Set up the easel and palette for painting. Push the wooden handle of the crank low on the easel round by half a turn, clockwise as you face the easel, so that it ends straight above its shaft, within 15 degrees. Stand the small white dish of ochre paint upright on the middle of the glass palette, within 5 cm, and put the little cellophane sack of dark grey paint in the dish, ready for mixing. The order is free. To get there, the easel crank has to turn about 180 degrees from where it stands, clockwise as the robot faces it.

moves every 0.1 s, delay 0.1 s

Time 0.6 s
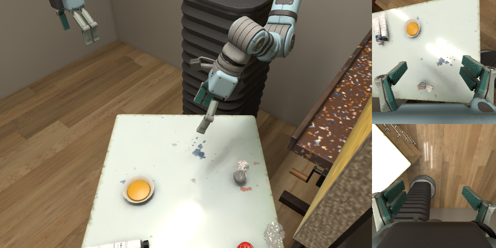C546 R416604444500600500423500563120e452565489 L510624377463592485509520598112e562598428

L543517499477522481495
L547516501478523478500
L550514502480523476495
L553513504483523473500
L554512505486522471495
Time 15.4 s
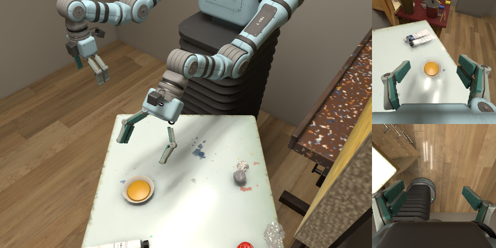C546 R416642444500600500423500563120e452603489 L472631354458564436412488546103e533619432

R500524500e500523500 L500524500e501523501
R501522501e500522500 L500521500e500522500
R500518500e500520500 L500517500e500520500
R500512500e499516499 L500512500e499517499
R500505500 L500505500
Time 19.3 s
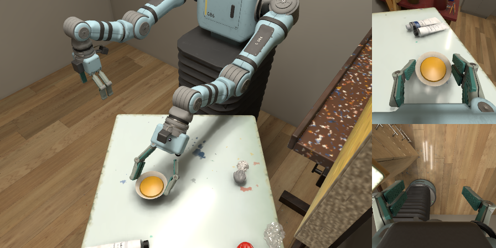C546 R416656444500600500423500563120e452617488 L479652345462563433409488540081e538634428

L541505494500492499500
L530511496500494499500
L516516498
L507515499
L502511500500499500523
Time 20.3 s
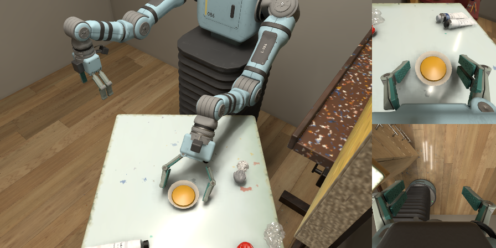C546 R416656444500600500423500563120e452617489 L497659343470563429405488529104e548645429

L502488503
L506476507500500500494
L517470512501501500500
L529471516502501500483
L540479518504501500500
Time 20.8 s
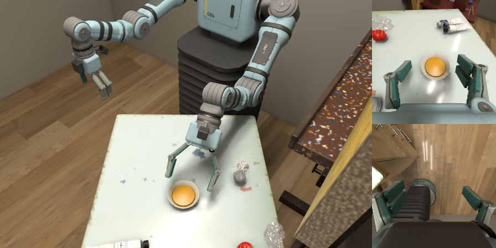C546 R416656444500600500423500563120e452617488 L501651346469563429405488530099e550645428

L548489518505502500487
L551495517505502500500
L550497517505501499488
L549497517505501499500
L545497516504502499494
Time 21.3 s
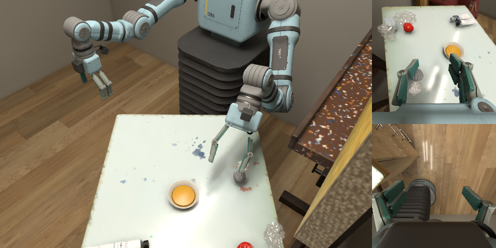C546 R416656444500600500423500563120e452617488 L525644357467567434406485532070e575649423

L535497513504502499500
L523498509
R500500500 L512499505
L504500502502500499500
L500500500
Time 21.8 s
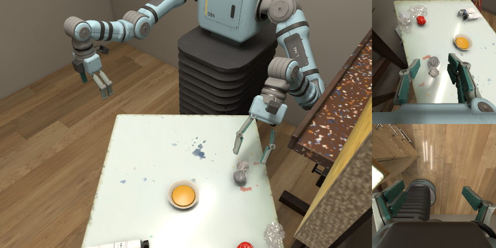C546 R416656444500600500423500563120e452617489 L541643363466570437407484533064e600642421

hold
L500501500500500500497
L498508497500500500497
L495516494500500500497
L493523491
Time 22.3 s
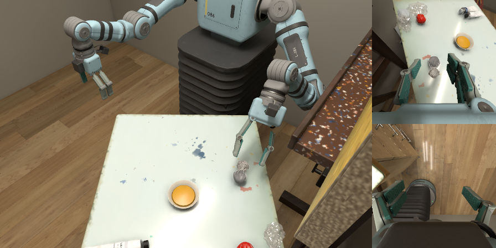C546 R416656444500600500423500563120e452617488 L541645362466571438407484533059e599643421

L493524490
L494521492
L495516493
L496511494
L497509494
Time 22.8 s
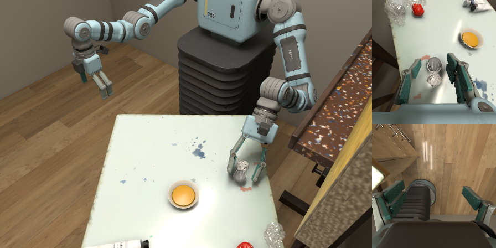C546 R416656444500600500422500563120e452617488 L537656357466571438407484533058e594649425

L498506497
hold
hold
L500499500500500500461
hold
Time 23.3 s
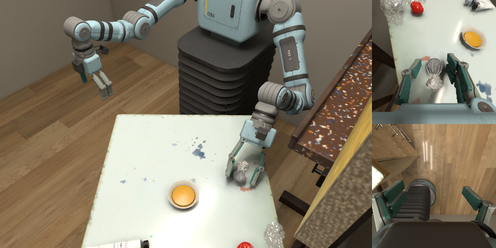C546 R416656444500600500423500563120e452617488 L537658356466571438407484533058e593650426

hold
hold
hold
hold
hold
hold
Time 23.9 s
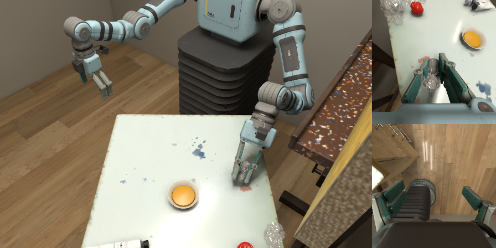C546 R416656444500600500423500563120e452617488 L537658356466571438407484533021e593650426

L500488500
L497477499
L485475495500499500500
L471478490500497500500
L459486487500495500500
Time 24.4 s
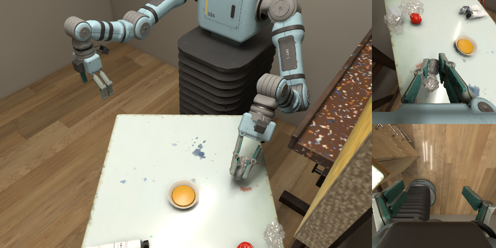C546 R417656444500600500423500563120e452617488 L533649354467571438407484532021e587648422

L452494486499494500500
L448497485499494500500
L450498486499494500500
L453499487499494500500
L458501488498495501500
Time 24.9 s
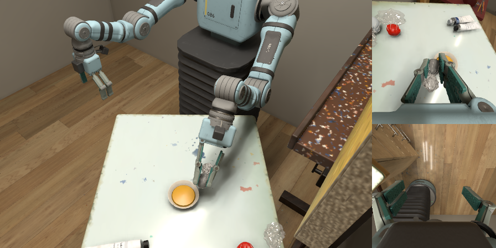C546 R416656444500600500423500563120e452618488 L510647346473572436404484523021e554641422

L471507493498497501500
L486511497
L495508499
L499504500
hold
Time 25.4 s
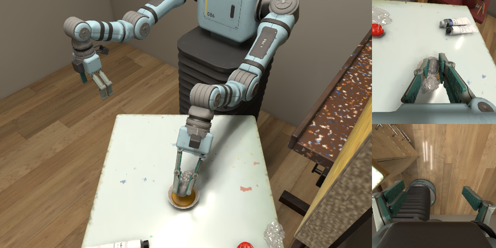C546 R416656444500600500422500563120e452617488 L497650342477571434403484518021e543635424

L500500501
L500500500
L500505500
L500509500
L500510500
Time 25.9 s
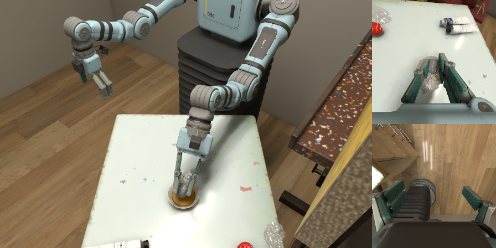C546 R416656444500600500423500563120e452617488 L497652342476571434403484518021e543636424

L500509501500500500525
L500505501
hold
hold
hold
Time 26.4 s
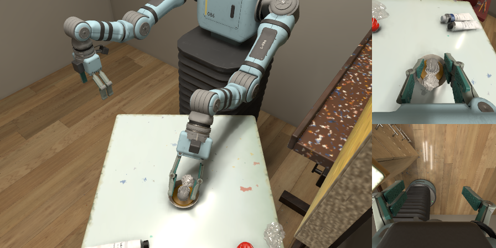C546 R416656444500600500423500563120e452617488 L497655342476571434403484518046e544637425

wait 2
L502488503500500500504
L503475506500500500512
L504464511
L506457517500500500510
L508456523
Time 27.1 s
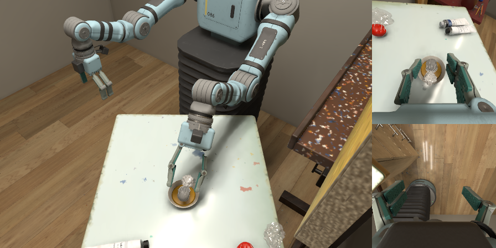C546 R416656444500600500423500563120e452617488 L498646345476571433403484518058e543636425

L509463525501500499505
L508472521
L505481514
L502490507
hold
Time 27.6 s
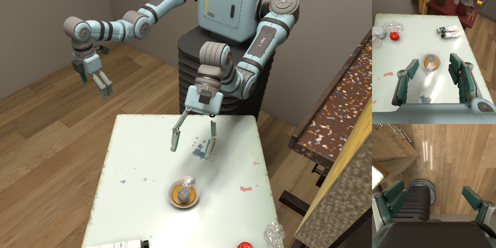C546 R416656444500600500423500563120e452617488 L502629356475570433403484519069e541634425

hold
hold
hold
hold
hold
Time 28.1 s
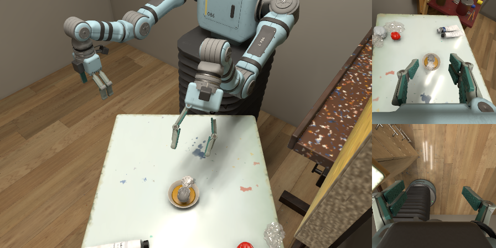C546 R416656444500600500423500563120e452617488 L502628356476571434403484518070e540633425

hold
hold
hold
hold
hold
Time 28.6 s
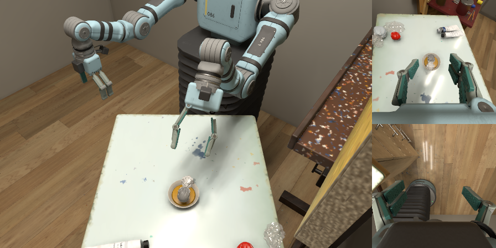C546 R416656444500600500423500563120e452617488 L502628356476571434403484518070e540633425

done
